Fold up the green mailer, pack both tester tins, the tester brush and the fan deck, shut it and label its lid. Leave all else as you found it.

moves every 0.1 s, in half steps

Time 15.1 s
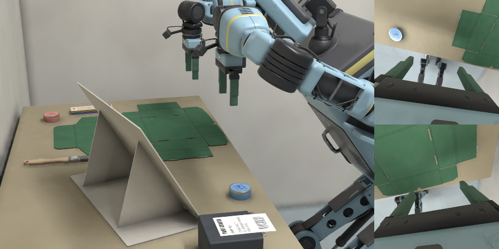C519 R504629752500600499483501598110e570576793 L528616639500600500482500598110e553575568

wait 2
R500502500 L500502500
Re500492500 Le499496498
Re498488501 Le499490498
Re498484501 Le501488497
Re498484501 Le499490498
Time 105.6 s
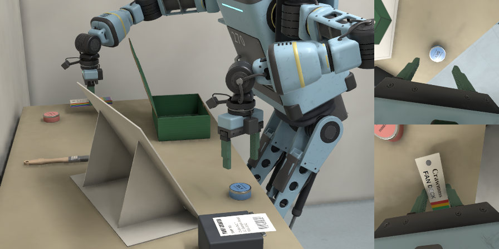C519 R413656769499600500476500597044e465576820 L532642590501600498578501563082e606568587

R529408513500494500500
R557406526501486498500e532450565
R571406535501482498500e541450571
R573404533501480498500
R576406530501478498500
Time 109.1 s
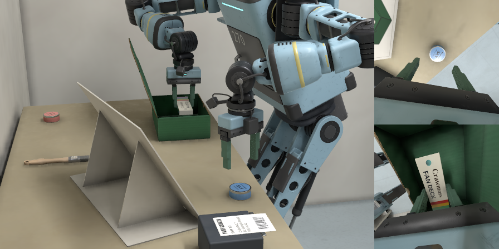C519 R497651727500600500401500489044e459576791 L532642590501600498578501563082e605568587

R498572499e504538495
R500562500
R502546501
R500532500500500500513
R500516500
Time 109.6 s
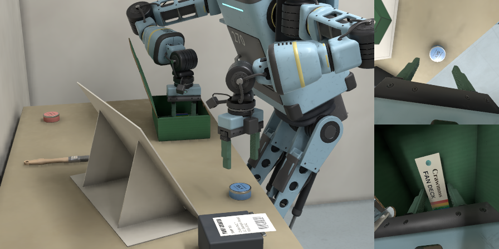C519 R497665727500600500401500489057e460584790 L532642590501600498578501563082e606568587

hold
hold
hold
hold
R498482499
R500460500
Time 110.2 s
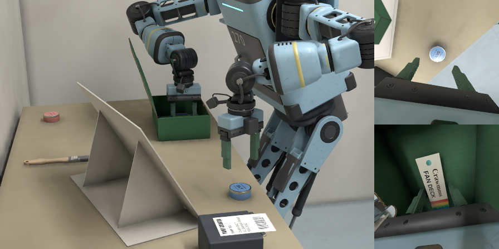C519 R497663727500600500401500489057e460584790 L532642590501600498578501563082e606568587

R500434500
R500416500e492446506
R500408500e492438506
R499406502e493436510
R489398509496508499500e499434531
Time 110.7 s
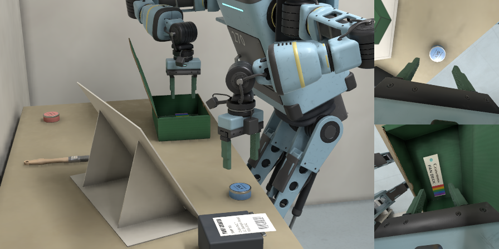C519 R497639727500600499401500489057e458570792 L532643590501600498578501563082e605568587

R476390516494516498503
R469388520492518500500
R464388520492518500504
R456390520492520500500
R449396522490524499503e529450568
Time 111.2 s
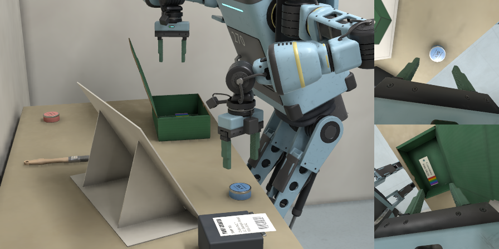C519 R487609732499600492400500507065e461554808 L532642590501600498578501563082e606568587

R438402523489524501500
R430406524489526503503
R418418527489528503500
R408428526489528503504
R399448527488528505500
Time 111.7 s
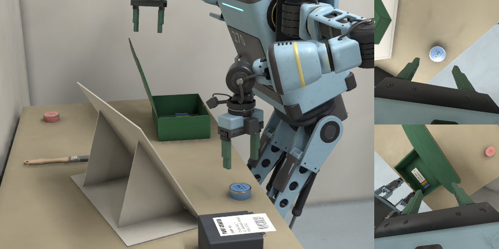C519 R466587739494598482405500532072e469547824 L532642590501600498578501563082e605568587

R391464527486530506504e517502533
R387486525487532507500e516508524
R386504523487532507503e507514517
R387526521489530507500e501520509
R389542520489528507503
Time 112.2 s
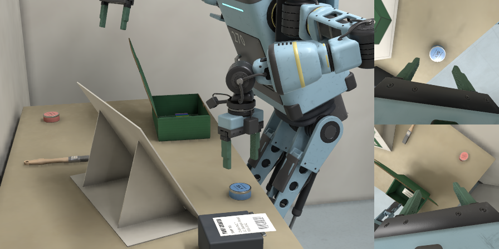C519 R435587745482595474418500557082e472550830 L532642590501600498578501563082e606568587

R395556515491526508500
R402568513491524508500
R407576511491524510500
R413584509493522508500
R420592507493520508500e486534483
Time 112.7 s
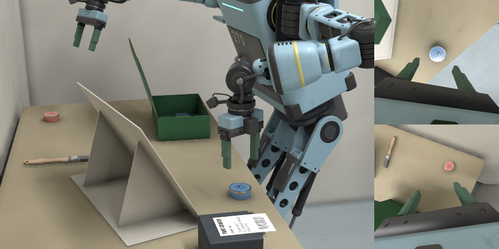C519 R410606749471592472432501574082e470559829 L532642590501600498578501563082e606568587

R425596504495520509500
R430598503495520509500
R435602501494518506500
R439606502496516507500
R442608499496514507500e485546460
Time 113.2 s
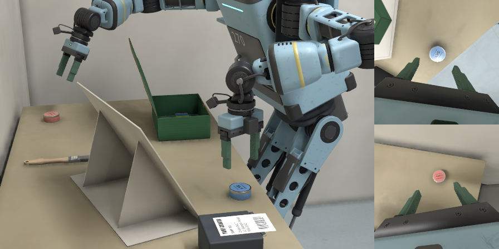C519 R392633751460588474446500584082e466571822 L532642590501600498578501563082e606568587

R448608492496512507500e485546453
R455604490496510505500
R470586489
R483556488
R495528490
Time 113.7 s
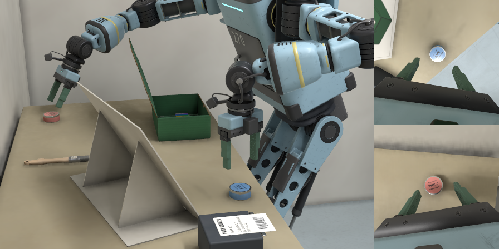C519 R383653749457587475451500587082e463582811 L532642590501600498578501563082e606568587

R500510494
hold
hold
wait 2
R499512496
R497524489
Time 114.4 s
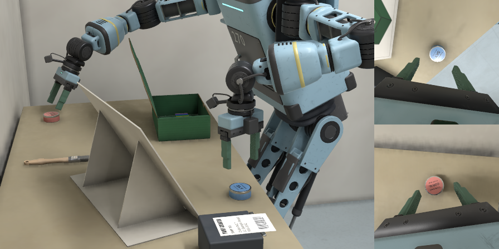C519 R383655748456586475451500587082e463583810 L532642590501600498578501563082e606568587

R494532486
R492534485
R491532489
R492526493
R494516498
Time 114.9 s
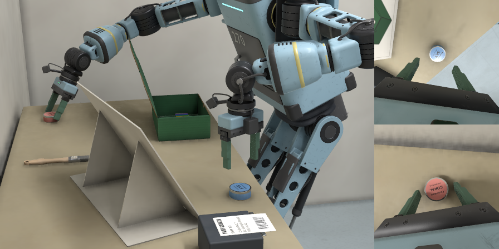C519 R381663745457587475451500587082e462588803 L532642590501600498578501563082e606568587

hold
hold
R500500500500500500469
R500500500
hold
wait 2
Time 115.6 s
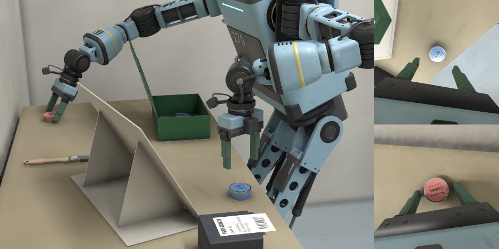C519 R381664745457587475451500587074e462589802 L532642590501600498578501563082e606568587

hold
hold
hold
hold
R500500500500500500495
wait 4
R504484501 L502524501
R509466505e497474522 L503546503502500501500
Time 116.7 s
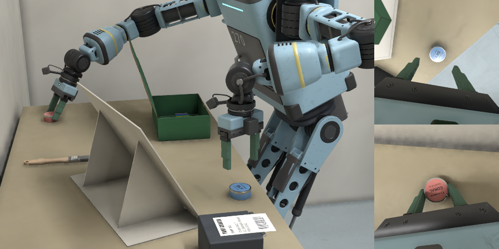C519 R381663745457587475451500587055e462588803 L532644590501600498578501563082e605568587

R512442510 L503556503504498501500
R518432510 L501552503
R514452509 L501534503
R506482502
hold
